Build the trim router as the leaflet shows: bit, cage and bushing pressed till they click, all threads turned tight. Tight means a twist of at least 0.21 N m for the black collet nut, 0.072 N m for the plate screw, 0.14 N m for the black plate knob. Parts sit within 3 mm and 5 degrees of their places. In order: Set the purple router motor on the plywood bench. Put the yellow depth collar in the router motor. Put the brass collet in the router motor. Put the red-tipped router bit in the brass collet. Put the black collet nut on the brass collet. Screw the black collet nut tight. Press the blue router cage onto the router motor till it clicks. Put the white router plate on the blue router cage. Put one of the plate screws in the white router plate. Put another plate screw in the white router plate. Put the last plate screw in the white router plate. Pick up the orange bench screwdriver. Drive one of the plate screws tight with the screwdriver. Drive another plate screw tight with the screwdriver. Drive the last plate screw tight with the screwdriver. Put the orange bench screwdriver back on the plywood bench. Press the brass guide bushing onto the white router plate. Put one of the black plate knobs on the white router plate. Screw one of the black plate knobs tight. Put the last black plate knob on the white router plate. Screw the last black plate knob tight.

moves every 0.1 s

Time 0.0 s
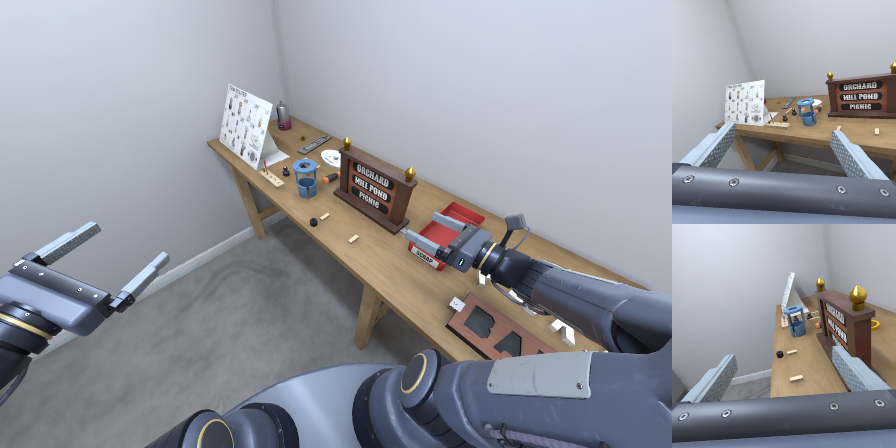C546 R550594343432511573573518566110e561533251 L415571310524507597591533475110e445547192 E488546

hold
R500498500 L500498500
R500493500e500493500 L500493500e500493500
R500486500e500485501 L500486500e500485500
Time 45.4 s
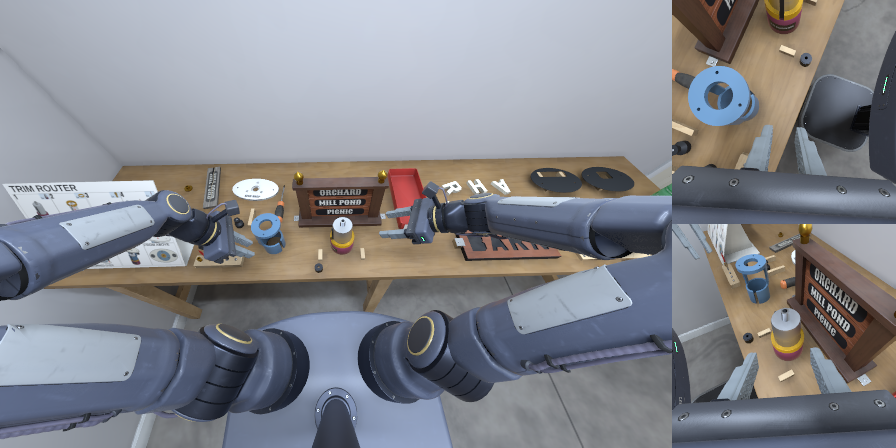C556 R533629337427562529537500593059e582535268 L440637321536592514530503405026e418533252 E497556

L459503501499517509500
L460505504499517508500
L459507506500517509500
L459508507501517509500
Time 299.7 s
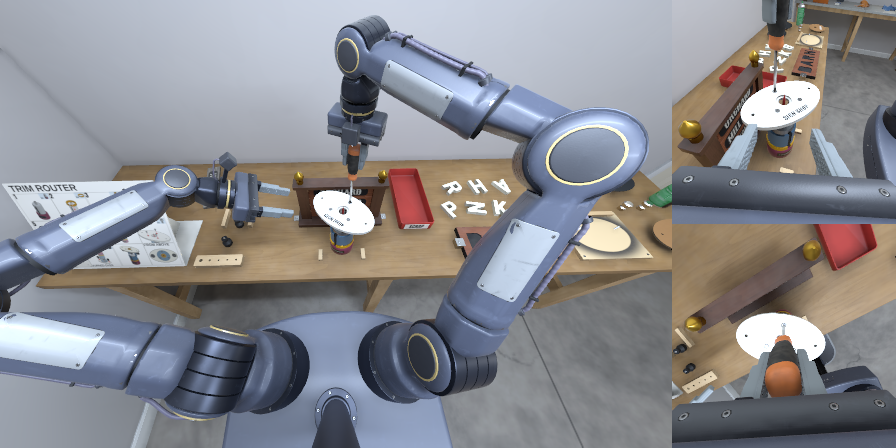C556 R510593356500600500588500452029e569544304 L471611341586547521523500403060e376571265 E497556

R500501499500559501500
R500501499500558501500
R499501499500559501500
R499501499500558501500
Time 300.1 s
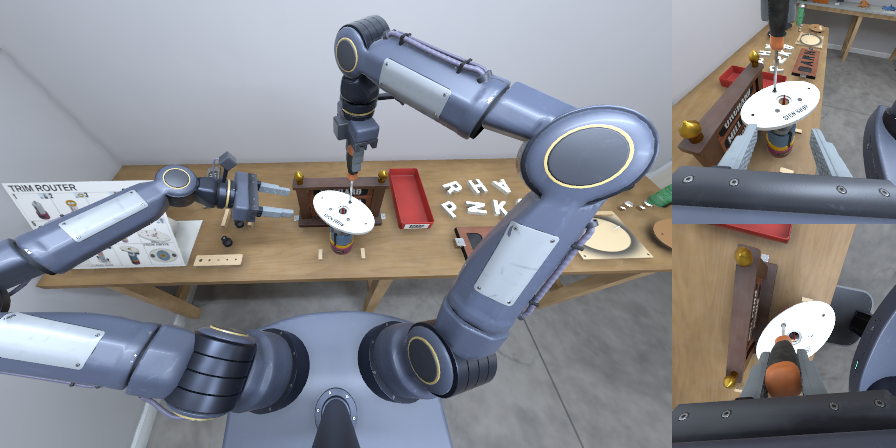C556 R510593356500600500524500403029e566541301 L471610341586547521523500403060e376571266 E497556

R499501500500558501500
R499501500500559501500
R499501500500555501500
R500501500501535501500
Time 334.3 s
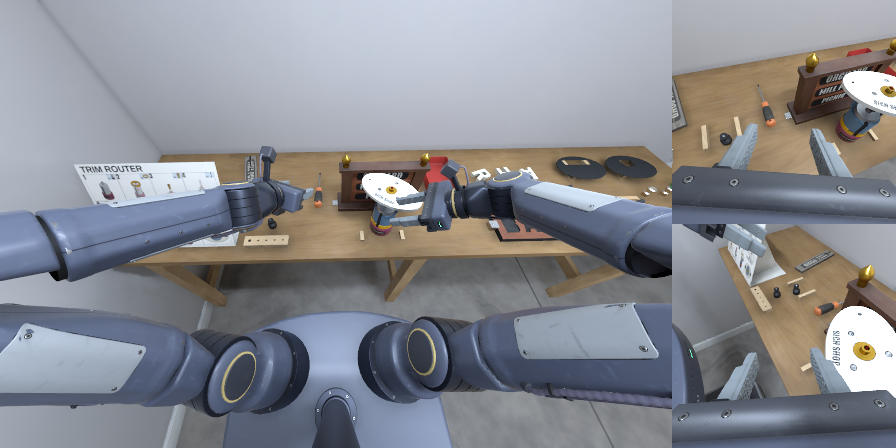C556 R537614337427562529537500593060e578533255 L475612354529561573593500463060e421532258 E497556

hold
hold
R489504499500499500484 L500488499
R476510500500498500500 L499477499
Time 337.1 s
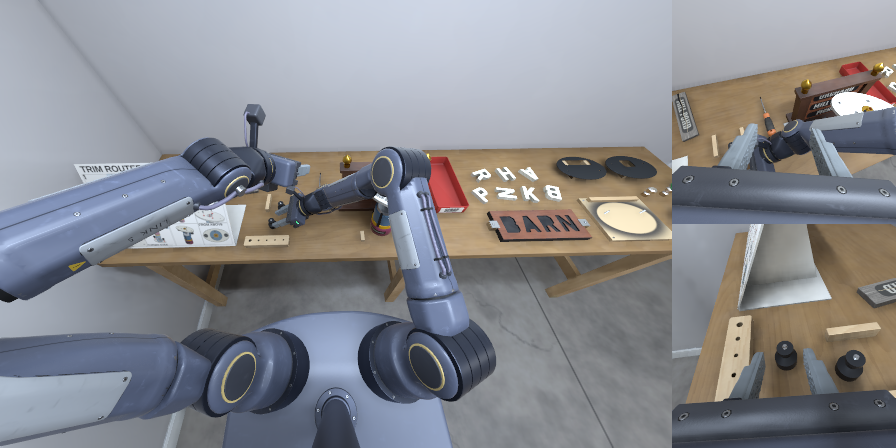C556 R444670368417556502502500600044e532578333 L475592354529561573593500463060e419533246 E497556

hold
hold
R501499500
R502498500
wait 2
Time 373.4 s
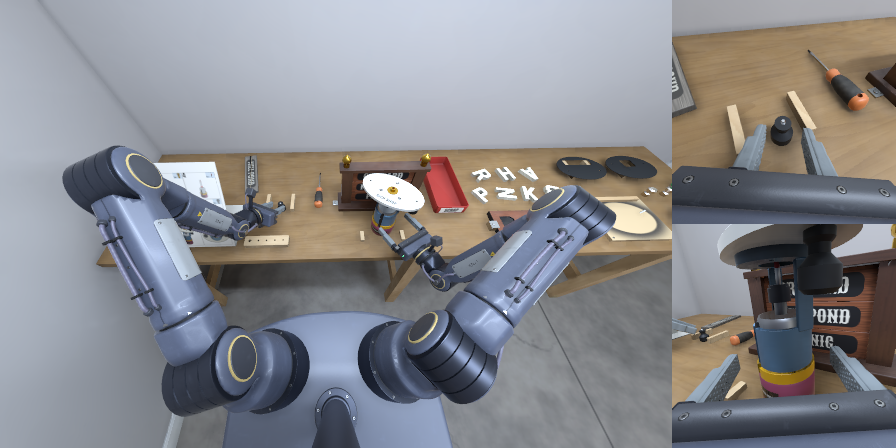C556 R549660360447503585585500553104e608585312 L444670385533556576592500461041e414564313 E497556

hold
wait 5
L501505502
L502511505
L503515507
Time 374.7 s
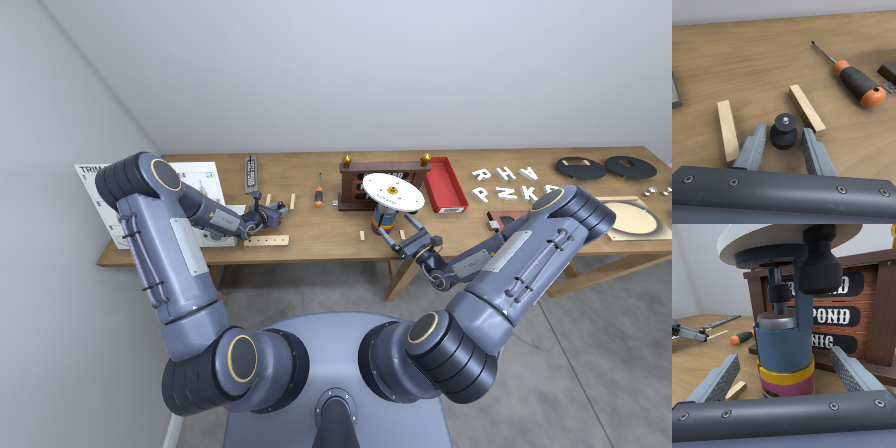C556 R549660360447503585585500553104e608585312 L445679389533556576592499461041e416572319 E497556

hold
hold
L500499498500500501460
hold
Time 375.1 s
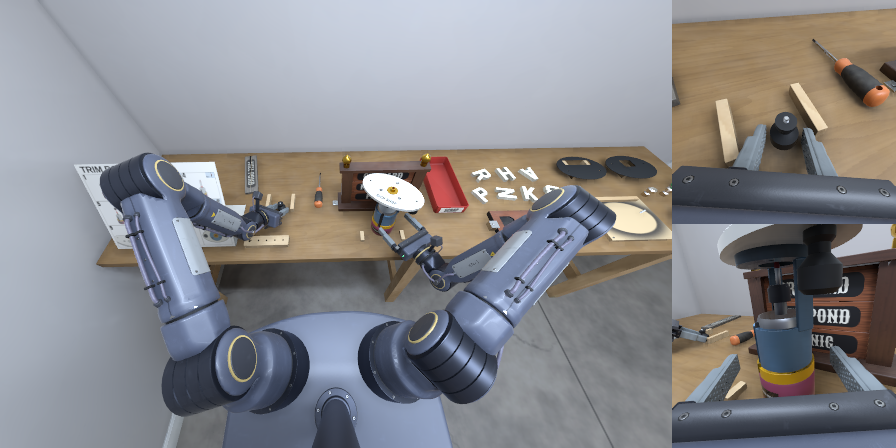C556 R549660360447503585585500553104e608585312 L445679390532556576592500461041e416573319 E497556

hold
hold
hold
hold
hold
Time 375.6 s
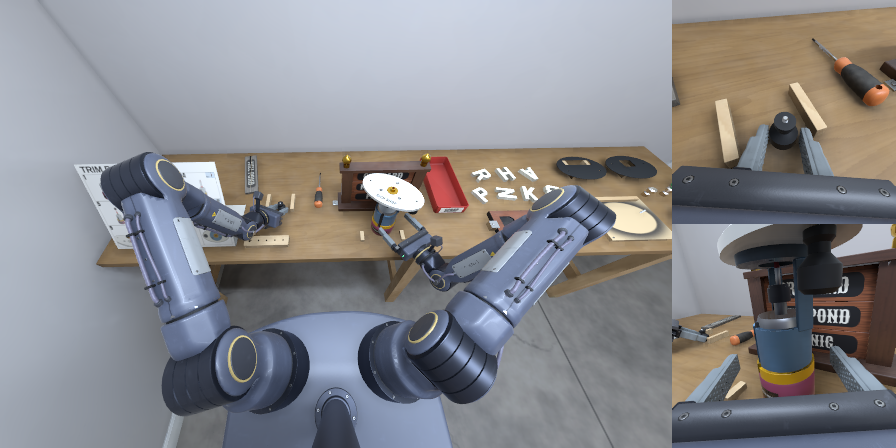C556 R549660360447503585585500553104e608585312 L445679389532556576592500461031e416572319 E497556

hold
hold
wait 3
R495499507 L500488499500501500500
R490500515 L503476499500503499500
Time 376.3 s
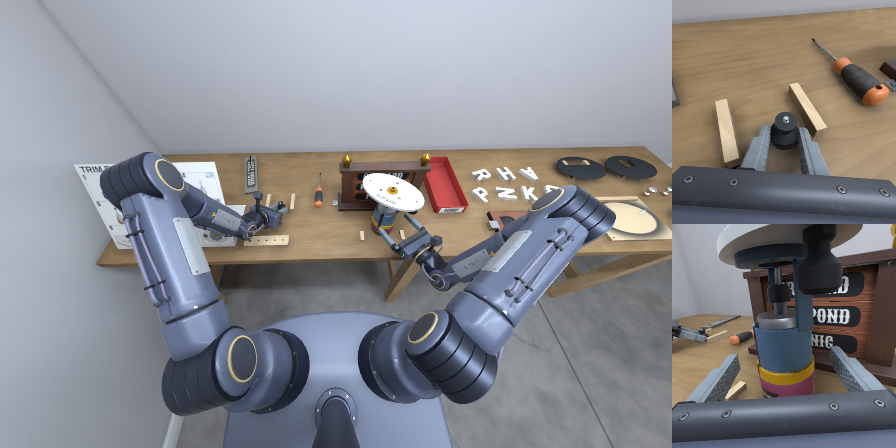C556 R548660361447503585585500553104e608585312 L445678389532556576592500461030e416571319 E497556

R485500521 L510467496500509499500
R485500522 L518465493500514500500
R486499521 L521463491501517500500
R489500517500500500460 L523465490501518500500
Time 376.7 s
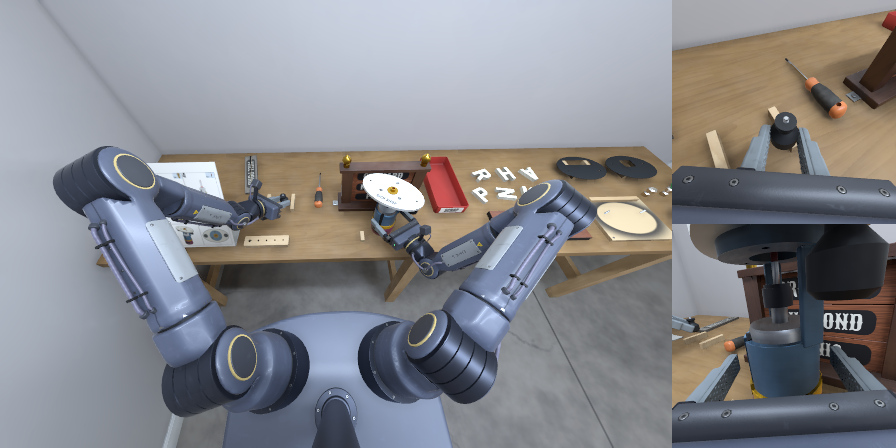C556 R542660370447503585585500553104e604586317 L452664387545556570584500446030e412563310 E497556

R493500509499500500460 L525470489500519500500
R498500502499500500460 L527475489500519500500
R500499499500500500500 L531479487500519500500
R500499499 L532483486500519500500
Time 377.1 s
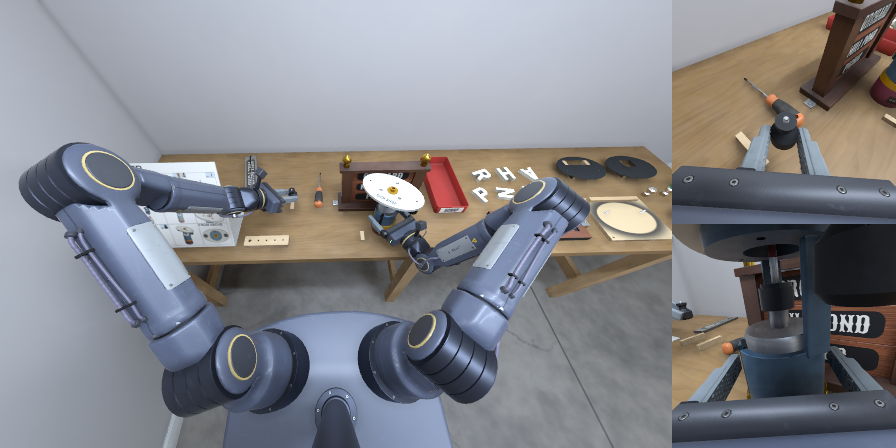C556 R541660373447504585585500553093e603586318 L463653383562556555566500425030e413557305 E497556

R500499499500500500460 L535487485500519500500
R499499499500500500460 L536489484500519500500
R499499499500500500490 L536491484500518500500
R499498499500500500490 L537492484500518500500
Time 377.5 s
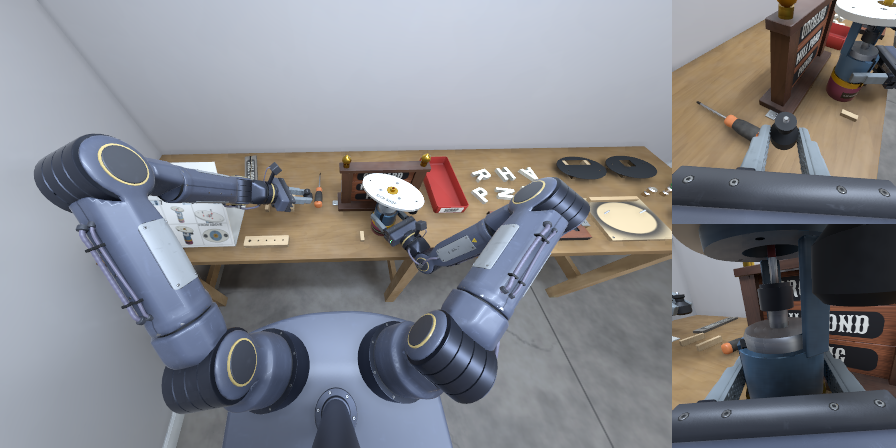C556 R541660373447504585585500553077e602586318 L478648377574556536544500410030e419555307 E497556

R499497499500500500490 L538492483500519500500
R499495499500498500500 L537493483500518500500
R498495498500492500500 L537493483500518500500
R497495497501485500500 L537493483500519500500
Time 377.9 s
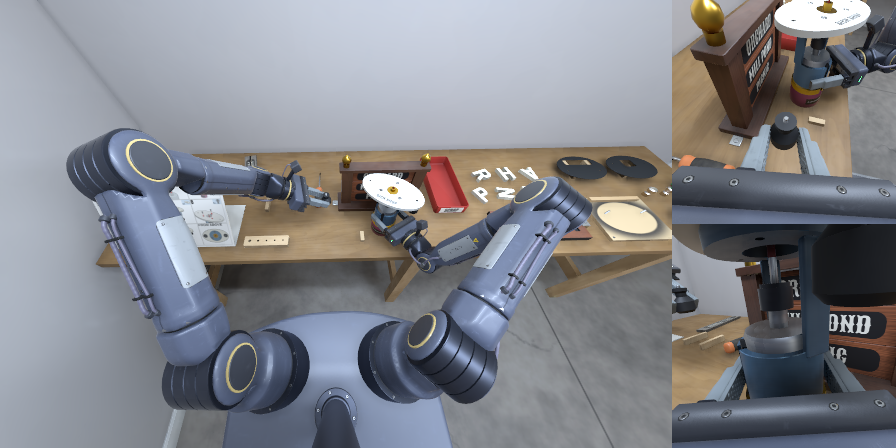C556 R540660372443504582582500557077e602585317 L494645370581556515518500402030e427555311 E497556

R496495497501482500500 L536493483500518500500
R497495497501482500500 L534493483500517500500
R497495497501482500500 L531493485500516500500
R497495497501482500500 L524495488500513499500
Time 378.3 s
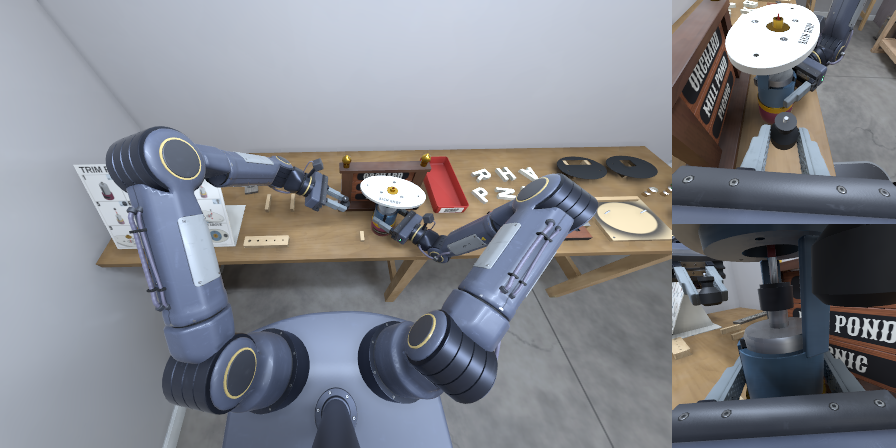C556 R539660371423504564564500577077e601583317 L509643364582557493492500400030e436557314 E497556

R497495497501482500500 L513497493501507499500
R497496497501482500500
R497496496500483501500 L499498498500500500500
R498496496500482501500
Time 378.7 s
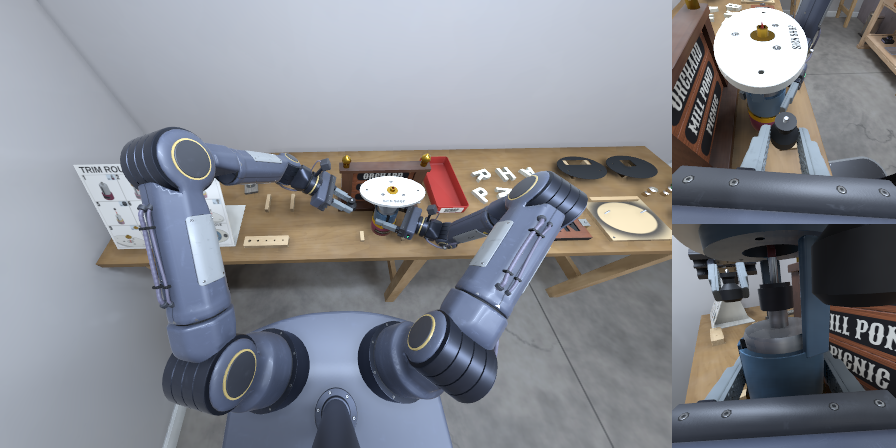C556 R538660370409504541541501591077e599583319 L512642362582556489486500401030e438558315 E497556

R498496496501482500500
R498496496501482500500
R498496496500482500500
R498496496500483501500
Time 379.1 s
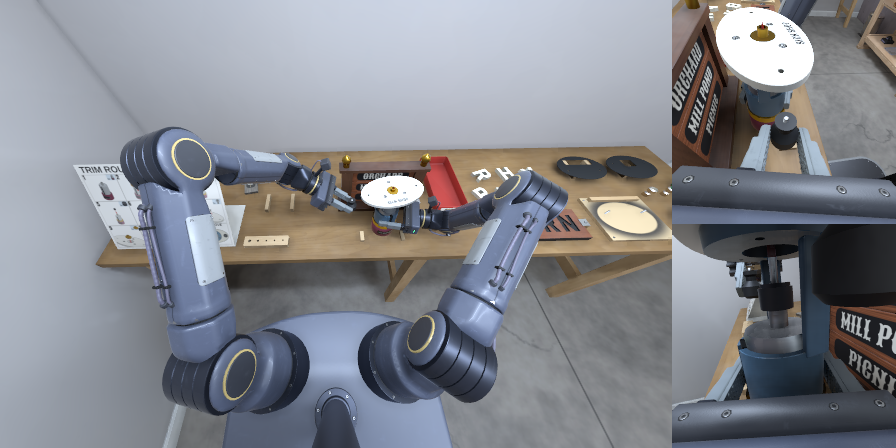C556 R538660368401504515515501599077e595587324 L512642362582557489486500401030e438557315 E497556

R499499498501489501500
R499501499
R498501499
hold
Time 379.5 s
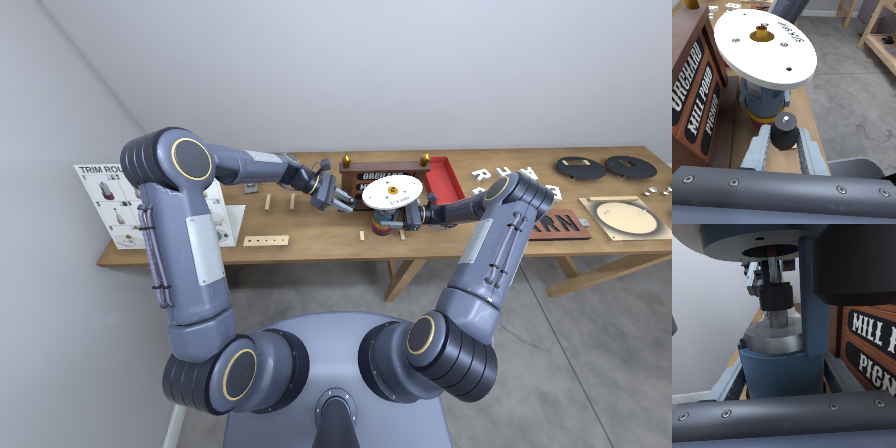C556 R538660368400503505505500600077e594590326 L512642363582557489486500401030e438558316 E497556

hold
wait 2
L498499499
hold
hold
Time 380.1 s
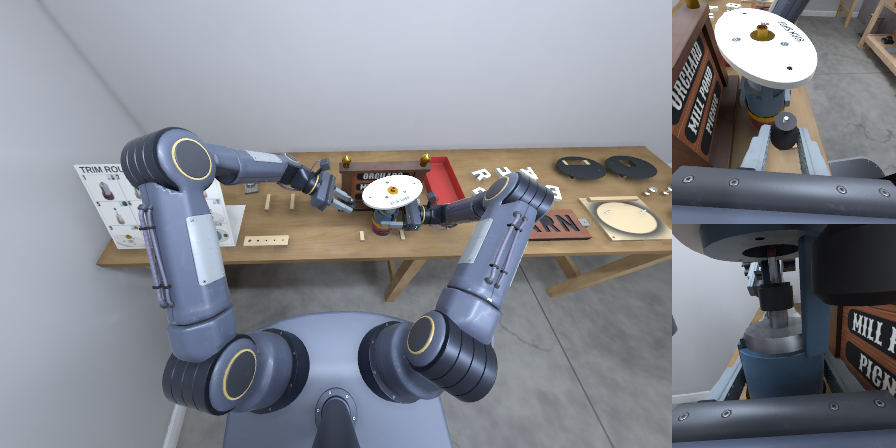C556 R538660368400503505505500600077e594590326 L512642363582557489486500401030e437558316 E497556

hold
L507499498
L516498497
L522498495501500500500
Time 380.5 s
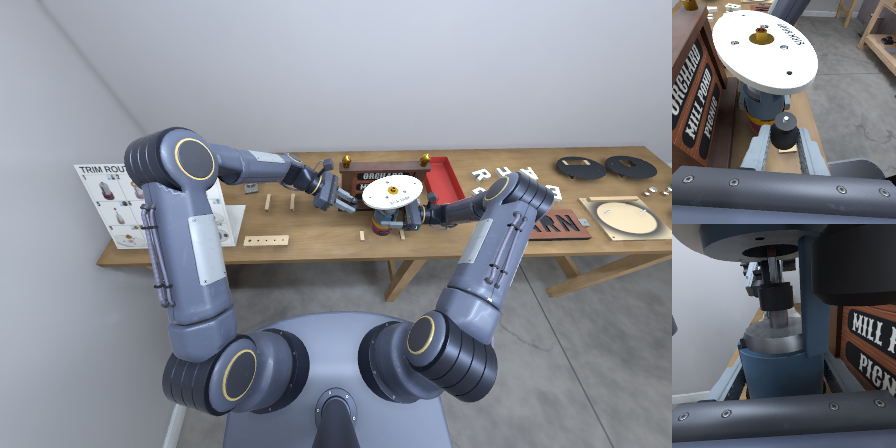C556 R538660368400503505505500600077e594590326 L515642362582556488486500401030e439558316 E497556

L523498495
L522498495
L518497497
L510496498
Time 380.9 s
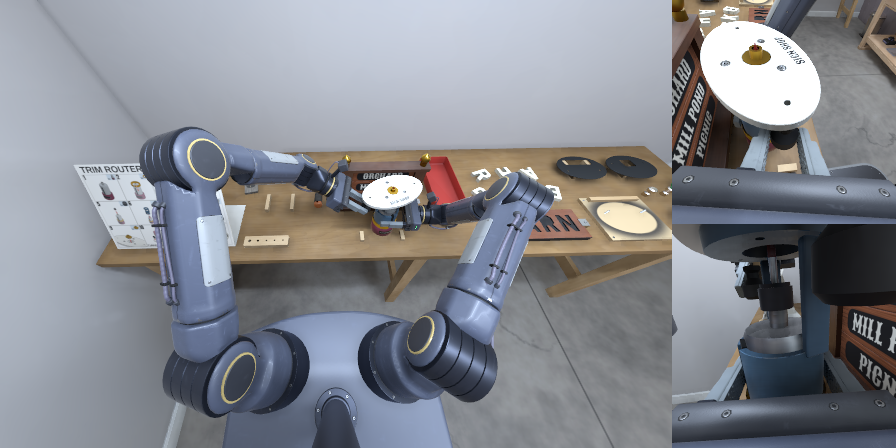C556 R538660368400503505505500600077e594590326 L525642361582557489486501401030e444558317 E497556

L503495498501500500500
R498501499 L499494499
L499495499500499500500
L499496499500493500500
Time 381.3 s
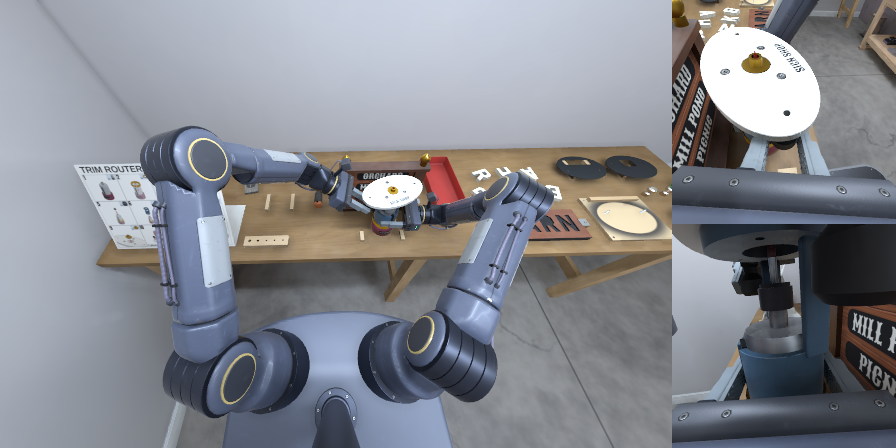C556 R538660368400503505505500600077e594590326 L526640361581557489486501401030e444557316 E497556

L499496499500486500500
L499496499501483499500
L499496499501482499500e493490489
L499496499500482499500
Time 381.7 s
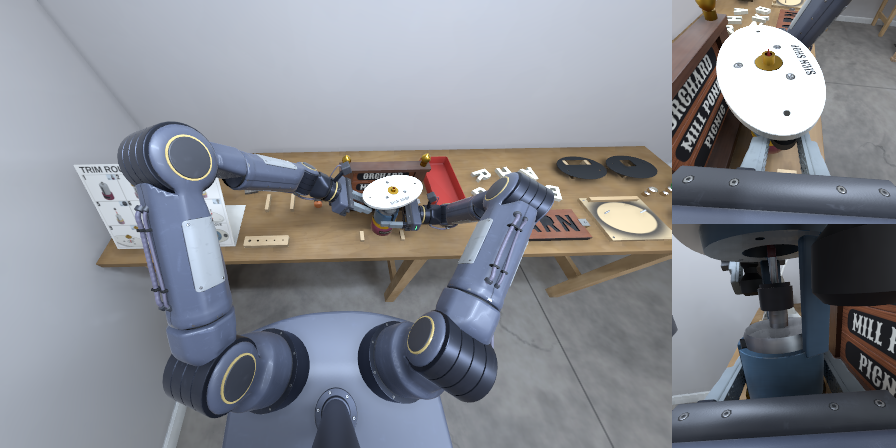C556 R538660368400503505505500600077e594590326 L526640361582557508510501400030e441552311 E497556

L500496499501483499500
L499496500501482499500
L499496500501483498500
L499496500501486498500e484505502
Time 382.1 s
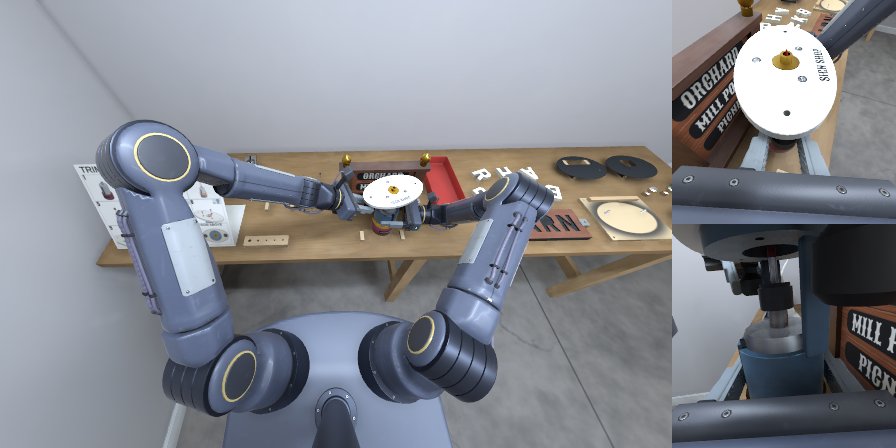C556 R538660369400502505505500600077e594590326 L526640361576558529535501406030e435552310 E497556

L499498498500489499500e500498498
L500498497500491500500
L500498497500490499500
L500498498500486499500
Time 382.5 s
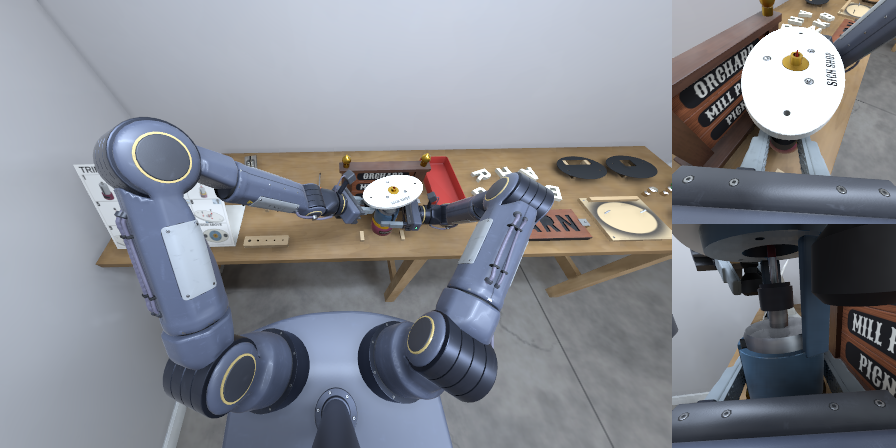C556 R538660368400502504504500600077e594590326 L526640361571557540549501413030e442547306 E497556

L500498498500483499500
L500498499500482500500
L500498499500482500500
L499499499499482499500e557494466
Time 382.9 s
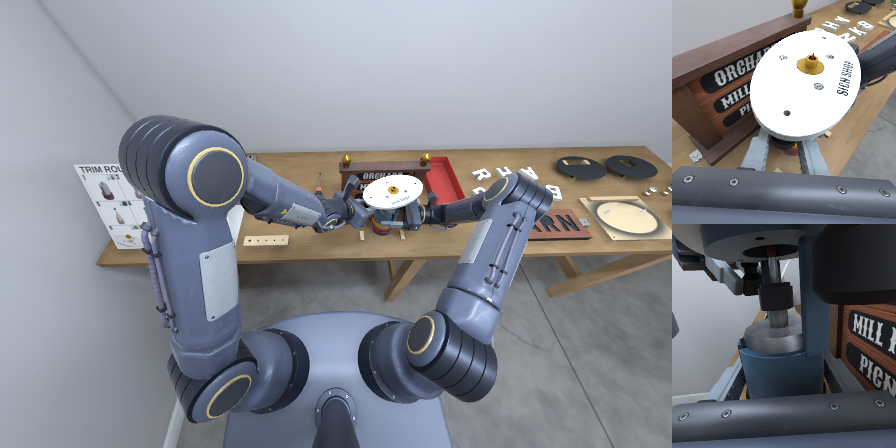C556 R538660368400502504504500600077e594591326 L526640361558557557569502428030e463540294 E497556

L499498499500485499500e558498462
L500497499500491500500
hold
L499498500500500499500
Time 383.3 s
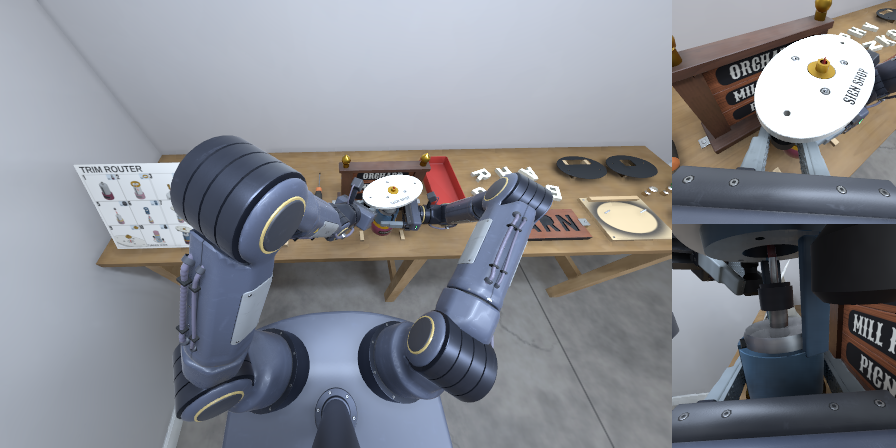C556 R538660368400502504504500600077e593591326 L525640361549558565579502439030e478540284 E497556

hold
hold
L501500498
L500502498e508503500
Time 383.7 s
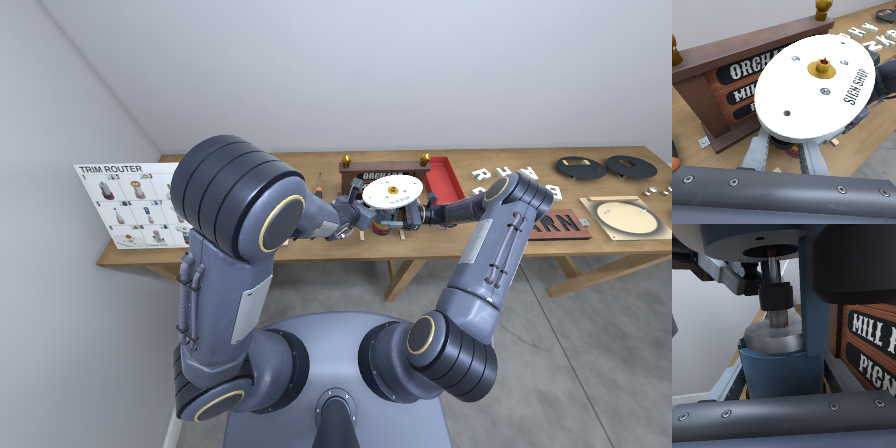C556 R538660368400502505505500600077e594590326 L526640361550557565579501439030e479540284 E497556

hold
L501502499
hold
hold
L501501498
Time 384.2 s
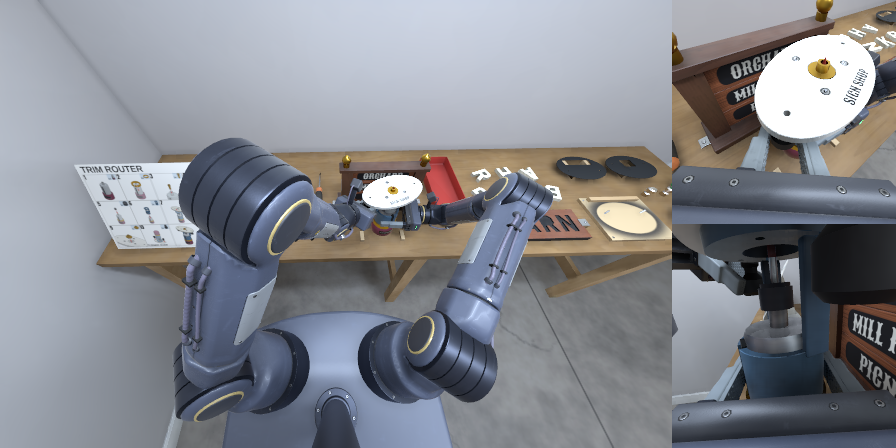C556 R538660369400503505505500600077e594591326 L526640362550557565579501439030e480541284 E497556

L501500498500501500510e504502498
L501499498500501500508
hold
hold
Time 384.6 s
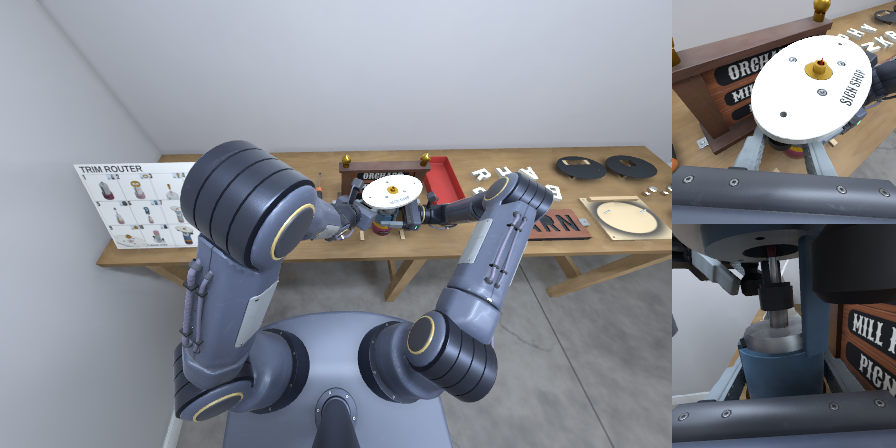C556 R538660369400502504504500600077e593590326 L526640361550557565579501438040e481540283 E497556

L498500500501501499500
L498501501503506496500e498504513
L499502501505513493500e493508524
L500502500507518490500
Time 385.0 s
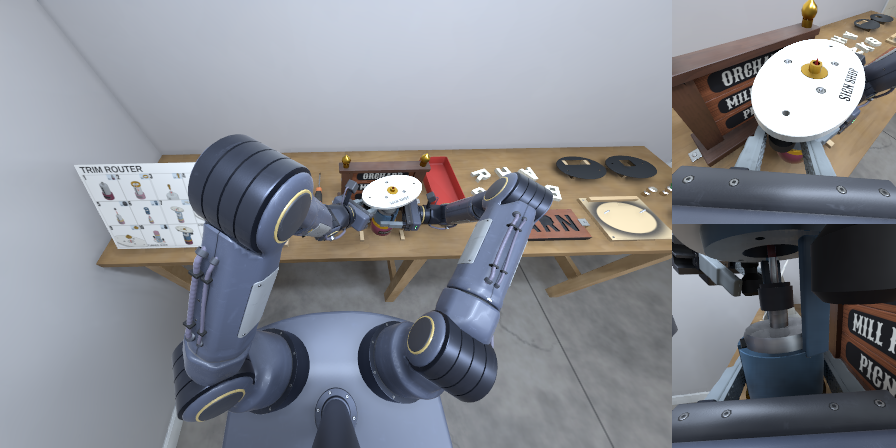C556 R538660369400503505505500600077e593590326 L526641362561550561571500429038e480542288 E497556

L500502499508519489500
L500502499508519488500e477519542
L500501499507519488500
L498500499507519489500
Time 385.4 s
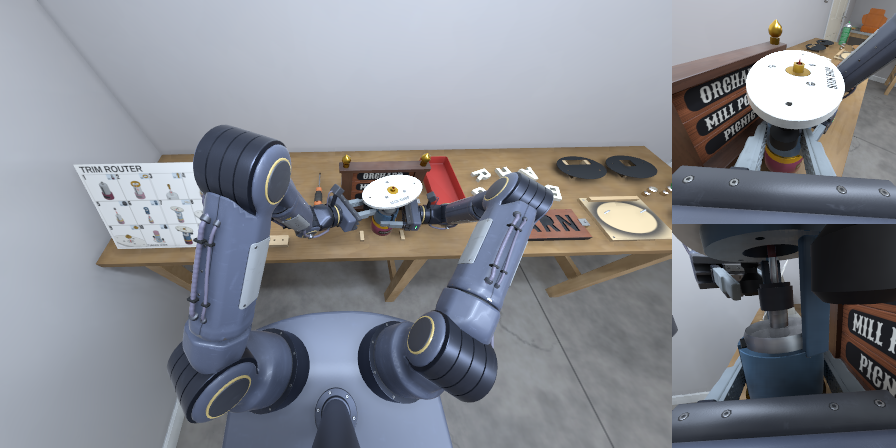C556 R538660369400503505505500600077e594590326 L527641362583532545548498413038e471549303 E497556

L498501498507516491500
L497501501504510494500
L500500505
L513498510
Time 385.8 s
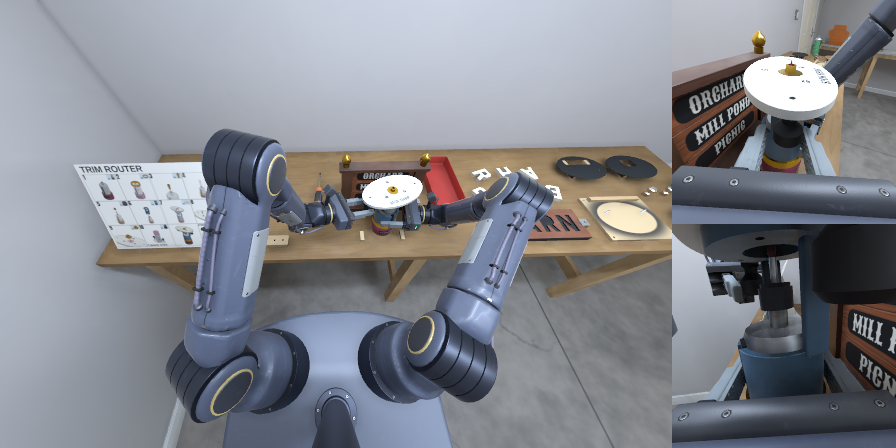C556 R538660369400503505505500600077e594590326 L527642363590524536537500407039e468555312 E497556

L526499512
L523499504
L510499493e510499495
L489499485
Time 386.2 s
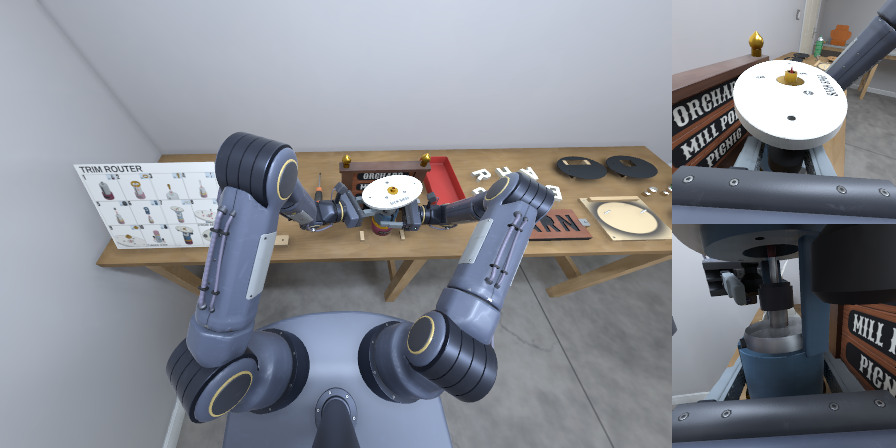C556 R538660368400502504504499600077e594590326 L533642364590524537538500408040e472556311 E497556

L476499482
L476499493
L488499505
L509499513
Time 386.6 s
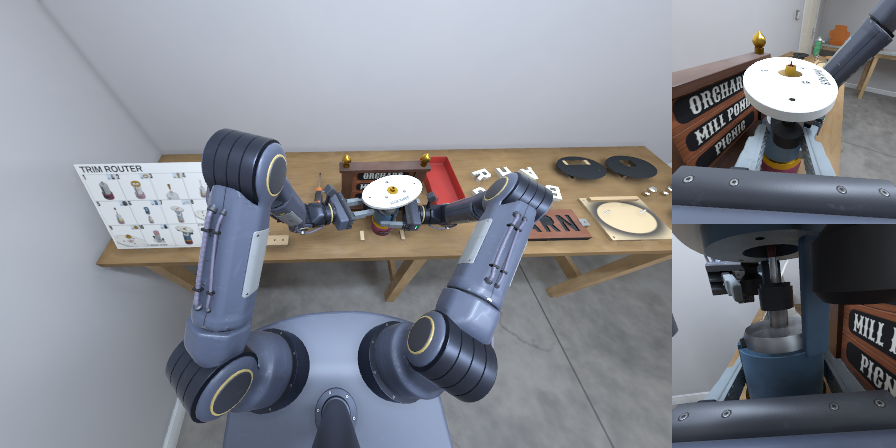C556 R538660369400503505505500600077e594590326 L527642363590524536537500407039e468555311 E497556

L525499512
L523499504e516504498
L511499493
L489499484
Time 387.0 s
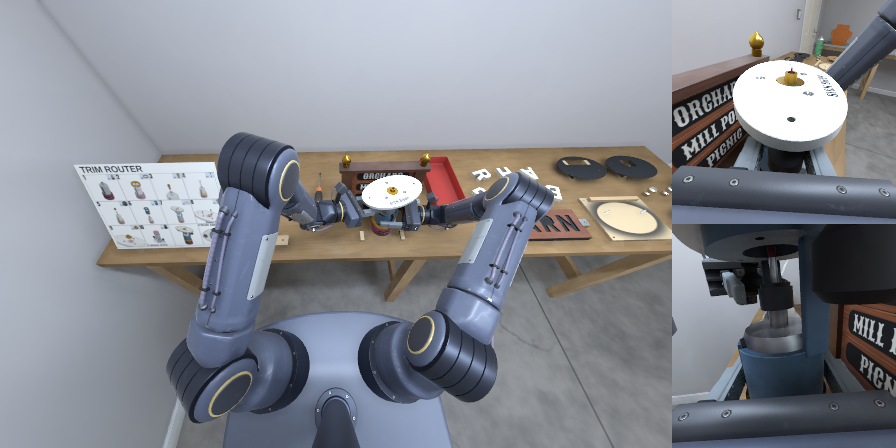C556 R538660368400502504504499600077e594590326 L534642364590524537538500408040e473556311 E497556

L475499482
L477499492
L489499505
L509499513
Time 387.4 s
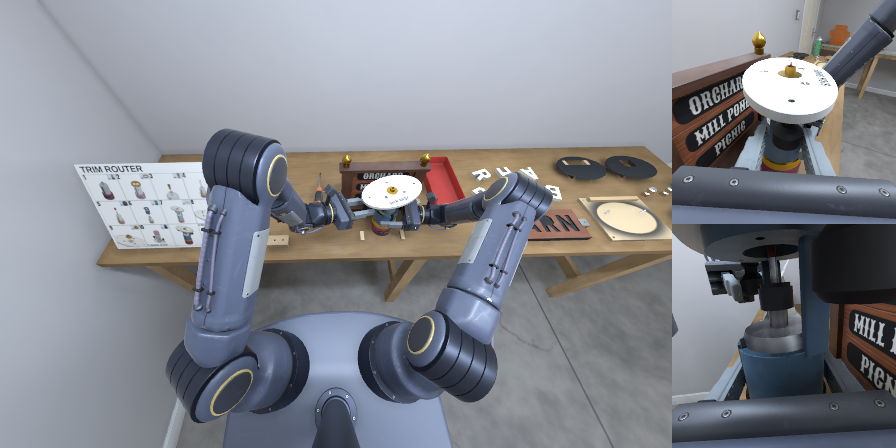C556 R538660369400502505505500600077e594590326 L527642363590524536537500407039e469555311 E497556

L525500512
L523499504e515504498
L510499492
L489499484
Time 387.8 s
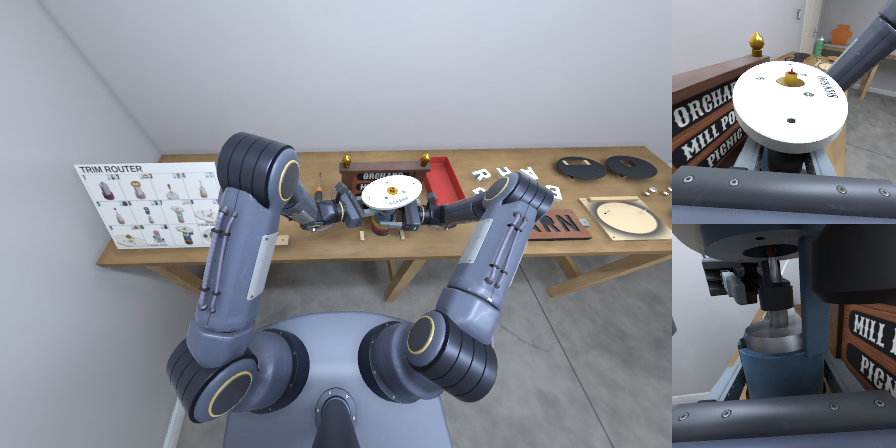C556 R538660368400502504504499600077e594590326 L533642364590524537538500408040e473556311 E497556

L475499481
L477499492
L489499505
L510499513
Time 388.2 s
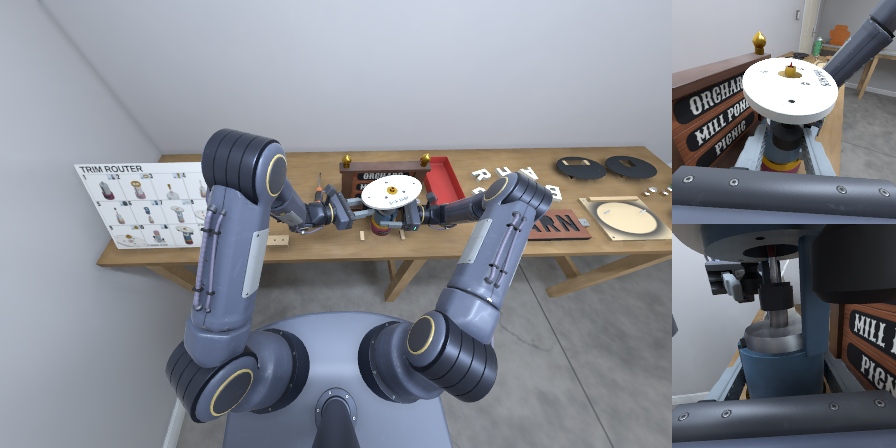C556 R538660369400502505505500600077e594590326 L527642363590524536537500407039e468555311 E497556

L525500512e516507501
L523499504
L510499492
L489499484
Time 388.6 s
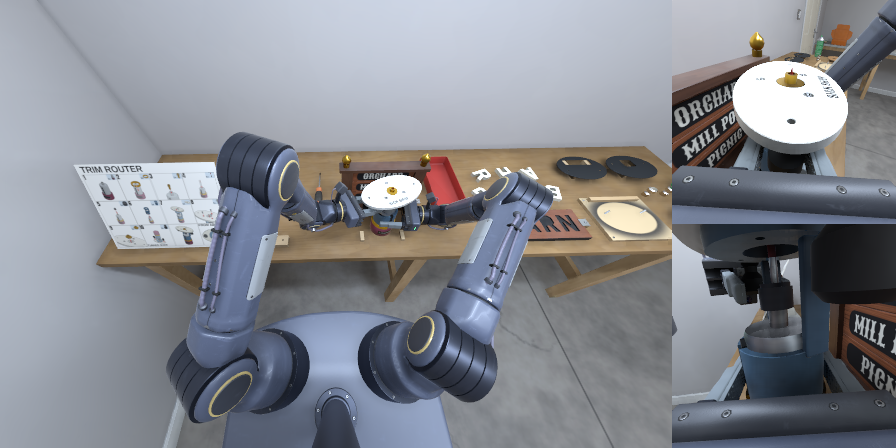C556 R538660368400502504504499600077e594590326 L533642364590524537538500408040e473556311 E497556

L476499481
L477499492500501500500
L489499505
L510499512
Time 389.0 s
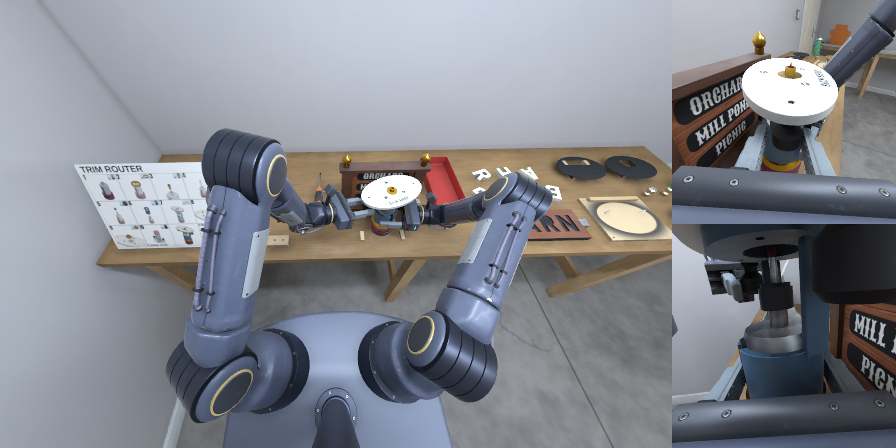C556 R538660369400502505505500600077e594590326 L527642363590524536537500407039e469555311 E497556

L525500512e515508501
L523499503
L510499492
L489499484
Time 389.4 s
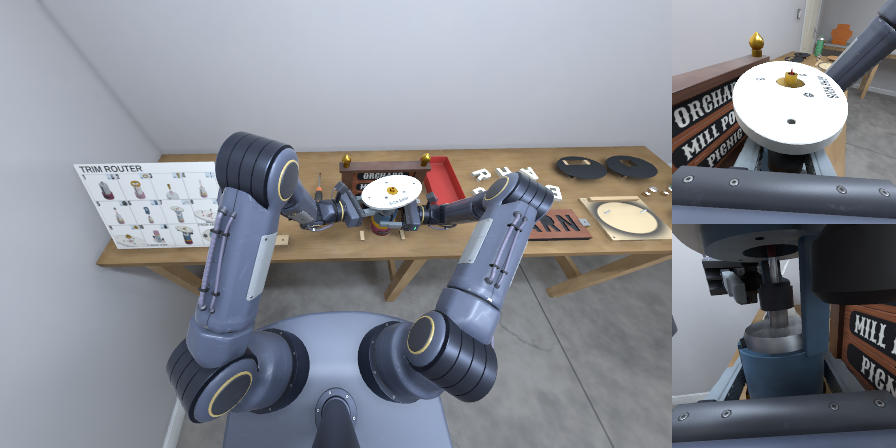C556 R537660368400502504504499600077e594590326 L533641364589524537538500408040e473556310 E497556

L476499482
L478499492
L489499505
L509499512e507506504
